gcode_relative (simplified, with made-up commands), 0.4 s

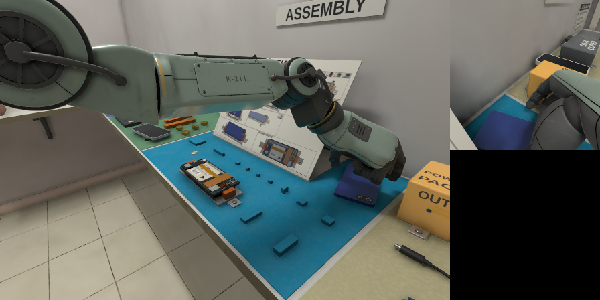R 792 43 43, 42 27 -86, 55 -84 0, 60, tips 19 2 149, 20 110 150, 8 52 90, -13 48 80. Camera 374 -263 301, 29 86 -43, 94 -34 -4

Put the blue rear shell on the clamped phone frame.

G91 G1 X0.9 Y-0.3 Z-15.4 A0.0 B0.0 C0.0 S60.5
